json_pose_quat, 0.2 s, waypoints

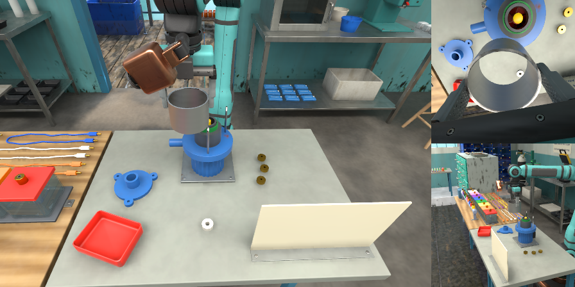R 456 -97 292, -1 0 -100, 0 100 0, 94. Camera 927 -60 582, -75 4 -66, 4 100 2
{"arm": {"position": [0.456, -0.097, 0.292], "rotation": [0.003, 0.000, -1.000, -0.001], "gripper": 0.094}}

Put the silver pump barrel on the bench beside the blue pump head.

{"arm": {"position": [0.505, -0.131, 0.245], "rotation": [0.002, 0.000, -1.000, 0.001], "gripper": 0.084}}
